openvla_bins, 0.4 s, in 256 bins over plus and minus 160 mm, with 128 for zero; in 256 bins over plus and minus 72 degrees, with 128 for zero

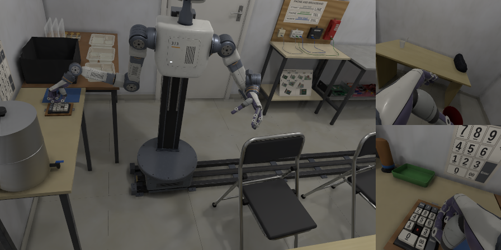R -736 -118 1498, -3 97 22, -97 3 -25, 0, tips 19 40 103, 20 52 105, 6 43 70, -10 40 62, -21 40 56. L 249 -32 1192, -67 73 -14, -65 -48 59, 96, tips 15 12 123, 21 -106 124, 4 -106 125, -13 -107 122, -28 -104 102. Base. Camera 955, 13 -77 -62

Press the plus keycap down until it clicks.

129 117 120 128 130 129 14 128 119 130 126 139 130 128 128 130 128 128 129 128 128 129 128 128 128 128 128 128 255 128 128 128 128 128 128 128 128 128 128 128 128 128 128 128 128 128 128
